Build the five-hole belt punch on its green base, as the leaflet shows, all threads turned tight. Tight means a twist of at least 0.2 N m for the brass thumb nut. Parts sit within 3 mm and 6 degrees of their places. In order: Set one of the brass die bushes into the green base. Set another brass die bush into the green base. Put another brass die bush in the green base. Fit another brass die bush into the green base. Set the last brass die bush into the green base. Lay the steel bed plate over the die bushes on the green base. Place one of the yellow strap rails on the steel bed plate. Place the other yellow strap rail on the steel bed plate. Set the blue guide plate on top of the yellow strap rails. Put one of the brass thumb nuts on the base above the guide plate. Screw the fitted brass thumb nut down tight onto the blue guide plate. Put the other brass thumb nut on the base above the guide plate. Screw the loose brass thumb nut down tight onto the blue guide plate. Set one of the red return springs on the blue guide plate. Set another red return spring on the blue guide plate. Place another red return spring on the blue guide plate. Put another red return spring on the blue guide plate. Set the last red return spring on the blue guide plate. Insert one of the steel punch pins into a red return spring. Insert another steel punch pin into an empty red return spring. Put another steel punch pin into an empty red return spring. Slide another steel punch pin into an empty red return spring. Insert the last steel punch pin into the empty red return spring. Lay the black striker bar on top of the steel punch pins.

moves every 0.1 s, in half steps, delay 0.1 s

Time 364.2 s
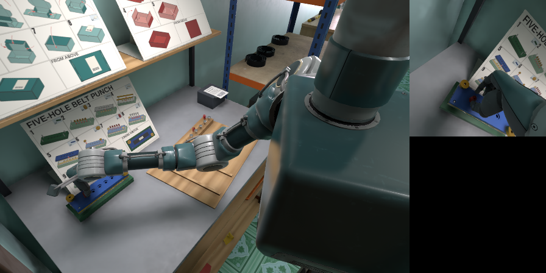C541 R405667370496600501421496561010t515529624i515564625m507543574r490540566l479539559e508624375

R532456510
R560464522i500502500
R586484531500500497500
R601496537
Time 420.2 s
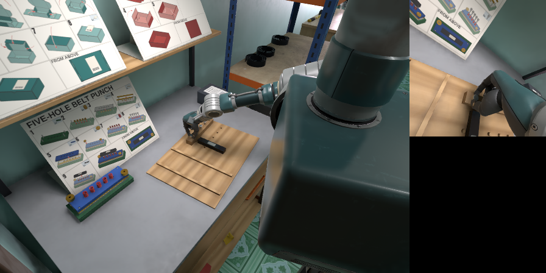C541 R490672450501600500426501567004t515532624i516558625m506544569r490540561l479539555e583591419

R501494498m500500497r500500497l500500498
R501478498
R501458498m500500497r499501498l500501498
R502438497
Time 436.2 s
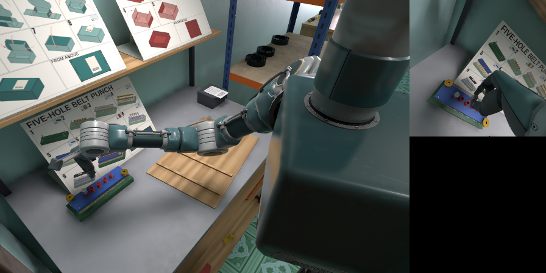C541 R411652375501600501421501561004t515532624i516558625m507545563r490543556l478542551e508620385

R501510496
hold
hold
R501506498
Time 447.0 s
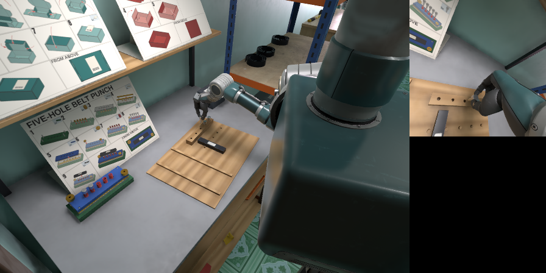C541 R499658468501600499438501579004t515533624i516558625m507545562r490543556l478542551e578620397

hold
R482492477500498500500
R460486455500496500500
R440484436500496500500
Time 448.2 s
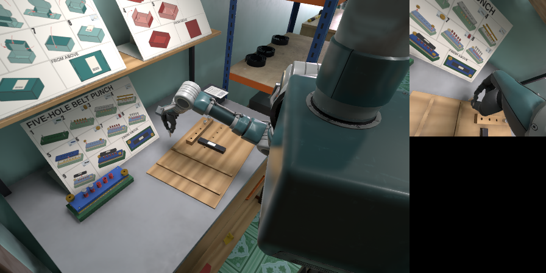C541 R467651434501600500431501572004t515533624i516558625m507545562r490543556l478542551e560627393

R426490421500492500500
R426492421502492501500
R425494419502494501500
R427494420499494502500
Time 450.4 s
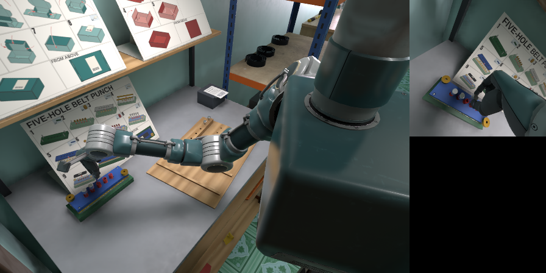C541 R413655379500600501420500561004t515533624i516558625m507545562r490543556l478542551e513627376

R501518498
R501520498
R501524498
R501522498
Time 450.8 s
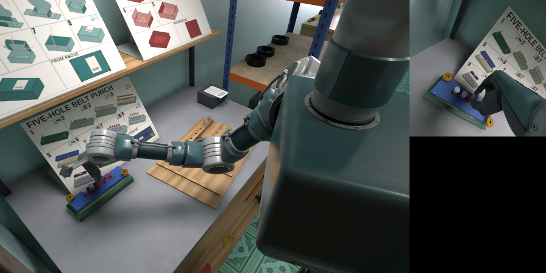C541 R413660379501600501420500561004t515533624i516558625m507545562r490543556l478542551e514627376

R501516498t503514496i502487496
R502508497
hold
hold
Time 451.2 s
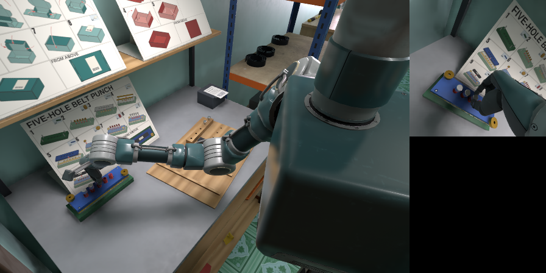C541 R413664379501600501420500561004t516533624i516559626m507545562r490543556l478542551e514628375

hold
Rt501510497i502489496
Rt500503499i500496499
Rt500499500i500501500
Rt500499500i500501500
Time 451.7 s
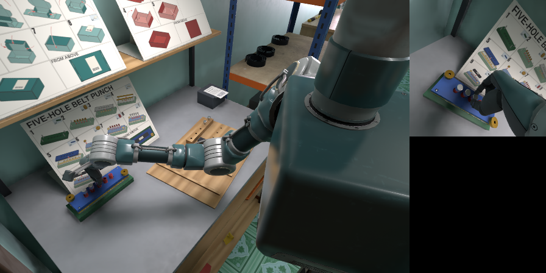C541 R413664379501600501420500561004t516533624i516559626m507545562r490543556l478542551e514628375

Rt500499500i500502500
Rt500498500i499502500
Rt500496500i499504500
Rt500497500i499504500m500500502r500499501l500499501
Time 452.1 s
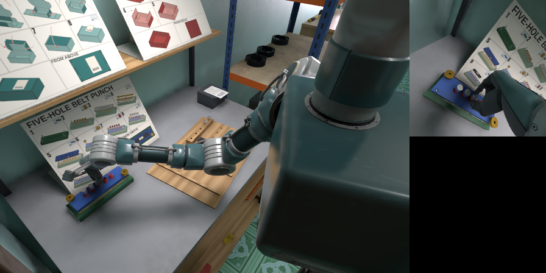C541 R413664379501600501420500561008t516531624i515561626m507545562r490543556l478542551e514628375

Rt500499500r500499502l500500503
Ri500501499m500499505r500498506l500499503
Rt499501500m499498508r500499504l501498506
Rm499500505r500499506
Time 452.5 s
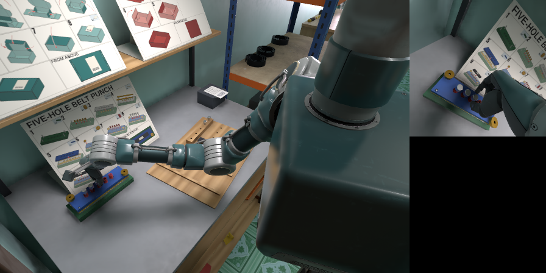C541 R413664379501600501420500561012t516528624i515565626m507545565r490542559l478541553e514628375

Rm500501504r500499505l500500503
Rm500500502r500499503l500500502
Rm500500502r500500502
R503496500t500497500i500502500m500500502l501500501
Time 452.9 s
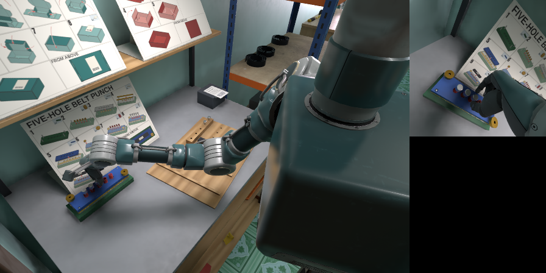C541 R413664379501600501420500561011t515529624i515566625m506544572r490540565l478539559e514628375

R510476510m500500502l501500501
R524458522
R547464545
R565486565
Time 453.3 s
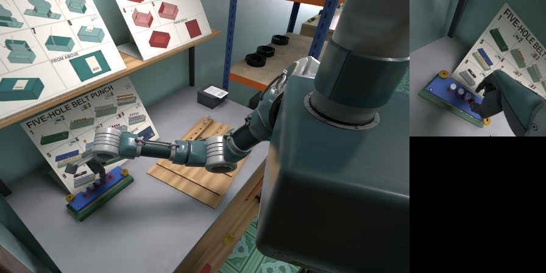C541 R416658382500600501420500560014t515526624i515568625m506544574r490540566l479539560e516628377

R575496577
R575498577e574496554
R574498576e574492554
R574500576e576488548
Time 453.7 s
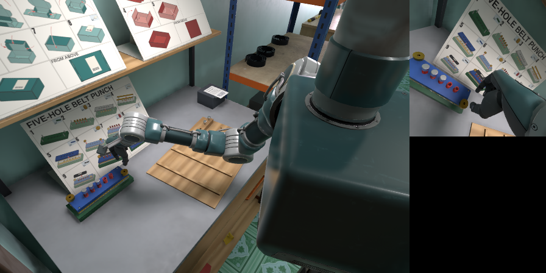C541 R432657399500600501420500560015t515526624i515568625m506544574r490540566l479539560e530629388

R575500574e577484544
R577500575
R576500577
R575500577
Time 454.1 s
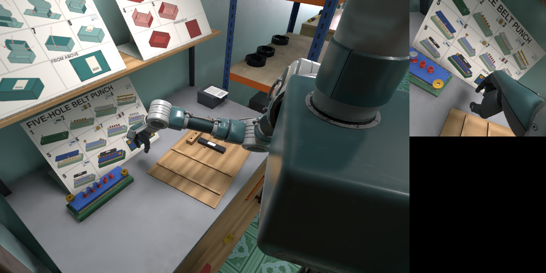C541 R447657415500600501420500560015t515526624i515568625m506544574r490540566l479539560e546625397

R574500576
R574500576
R576502577
R577504575
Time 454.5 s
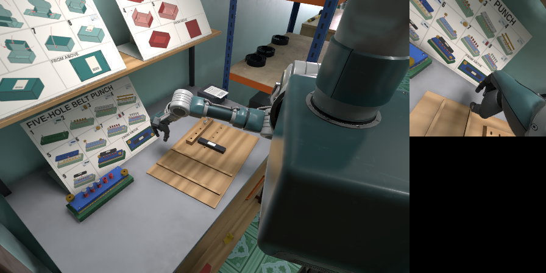C541 R463658432501600501420500560015t515526624i515568625m506544574r490540566l479539560e562619404

R577504575
R574504576
R574504576
R576506577500500500500
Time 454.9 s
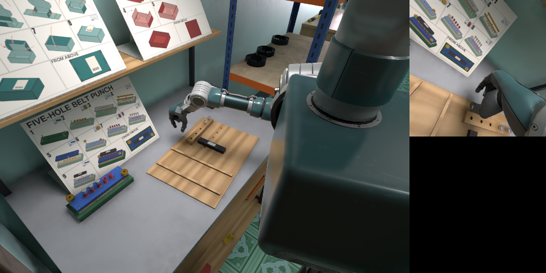C541 R478659449501600501420500560015t515526624i515568625m506544574r490540566l479539560e575611408

R577506575
R575506574
R574504576
R572506572
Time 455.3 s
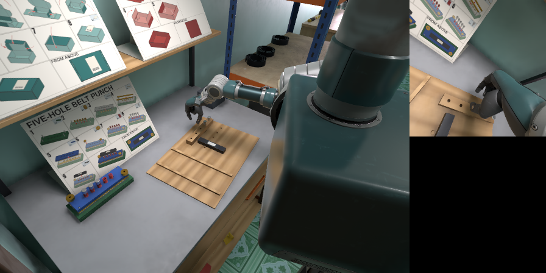C541 R494660465500600500420500560015t515526624i515568625m506544574r490540566l479539560e584604410

R556514556
R536522535
R517516514
R506506502
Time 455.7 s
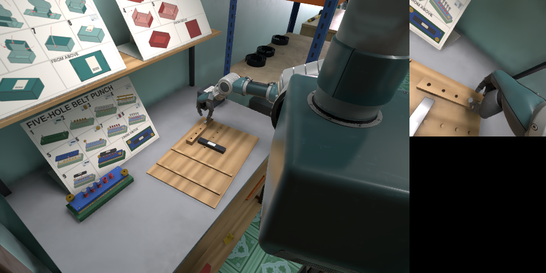C541 R504664476500600500420500560015t515526624i515568625m506544574r490540566l479539560e587600411

hold
hold
R500516497
R500534497
R500536497
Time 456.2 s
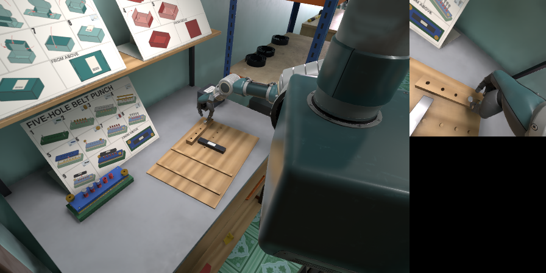C541 R504665477501600500420500560015t515526624i515568625m506544574r490540566l479539560e587601411

R500528497
R500514497500500500500
hold
hold
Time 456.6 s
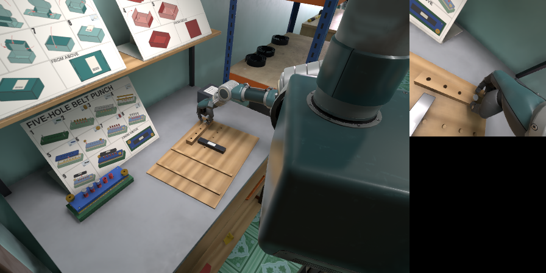C541 R504671477501600500420500560015t515526624i515568625m506544574r490540566l479539560e584603410

Rt500503500i500498500
Rt500505500i500496500
Rt500505500i500496500
Rt500504500i500496500
Rt500504500i500496500
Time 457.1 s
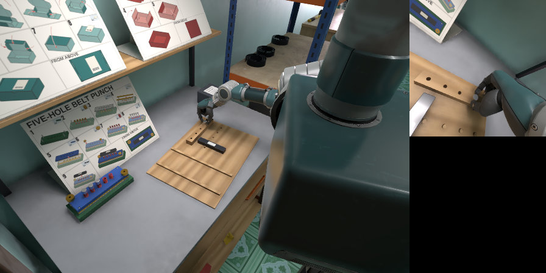C541 R504672477501600500420501560008t515531624i515564625m506544574r490540566l479539560e584603410

Rt500504500i500496500
Rt500504500i500495500
Rt500502499i500497499
Rt501507497i501492497m500500498r500500498l500500498
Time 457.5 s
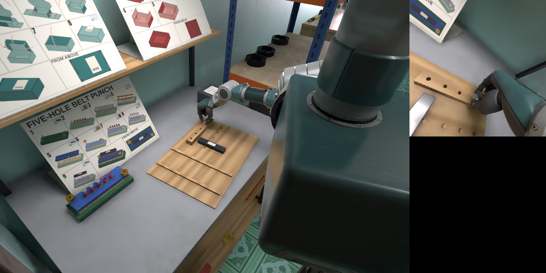C541 R504671477501600500420500560004t515533625i515561626m506544574r490540566l479539560e584603410

Rt501513495i502488495m500500497r500500497
Rt501514496i502488496m500500497l501500497
Rm500500497r500500497
Ri502488496m500500497r500500497l501501498
Rm500500497r500500497l501500498
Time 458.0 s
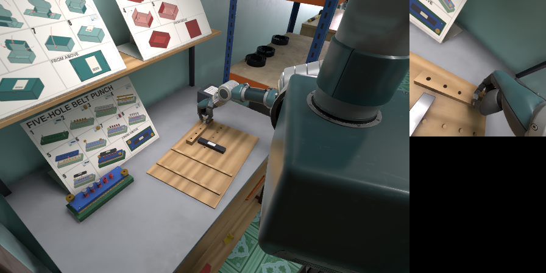C541 R504672477501600500420501560003t515534624i516560625m506544570r490540563l479539557e584603410

Rm500500497r500500497l500500498
R501494496
R501476496m500500497r500501497l500500498
R501454496
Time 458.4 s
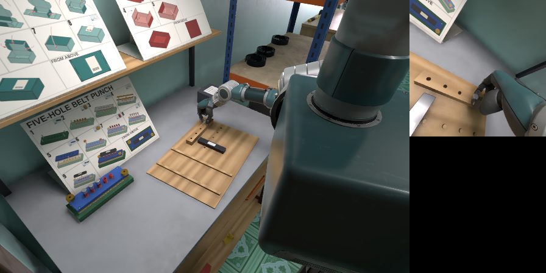C541 R504671477501600500420501560003t515535624i516560625m507544567r490540560l479540554e585603410

R494432491m500500497r500501498l500501498
R482426477
R456444452
R434468427m500501499r500501499l500501499
